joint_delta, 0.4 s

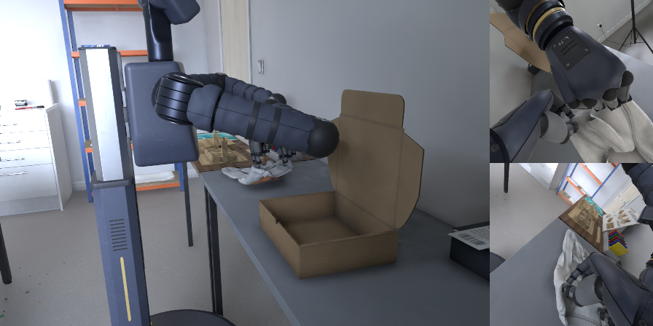R joints 72 23 -84 119 71 -60 6, 348 79 97, 0 0 -100, 1 100 0, 0, tips 15 39 123, 16 54 124, 7 45 63, -10 43 56, -22 42 51. L joints 91 46 -103 110 108 -46 -37, 445 77 97, 0 0 -100, 1 100 0, 0, tips 15 -40 123, 16 -56 124, 6 -45 63, -11 -43 56, -22 -42 51. Torso joints 637. Base. Camera -38 -1119 433, 27 93 -25, 96 -28 -4

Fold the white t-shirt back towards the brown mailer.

R502498501500501499501500t504531484i506472484m500499500r500500500l501499500 L501502502501502496500500t503479491i504519491m500500501r500500500l501501501 B500500500
